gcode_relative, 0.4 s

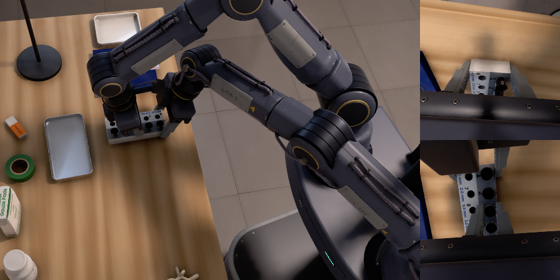R 462 -383 883, -26 4 -97, 14 99 0, 17. L 396 -391 861, 34 -5 -94, 15 99 0, 60. Camera 665 220 1941, -28 -42 -86, -91 39 11

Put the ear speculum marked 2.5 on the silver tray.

T1 G91 G1 X-0.3 Y0.9 Z7.0 A0.1 B0.1 C0.0 S12.5
T2 G91 G1 X0.0 Y0.0 Z0.0 A0.0 B0.0 C0.0 S53.6
